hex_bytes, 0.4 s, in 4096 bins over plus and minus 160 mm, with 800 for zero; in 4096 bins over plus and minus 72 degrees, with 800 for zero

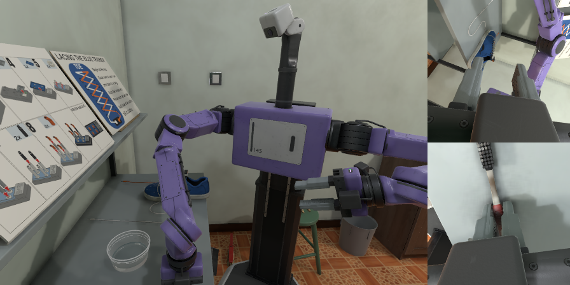R -65 551 416, 0 100 0, -99 0 -13, 13. L 220 284 476, -84 34 41, -31 -94 15, 40. Base. Camera 567, 1 31 95, 100 -2 0

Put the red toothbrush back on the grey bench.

803808810800800800FFF800800800800800800933800800800
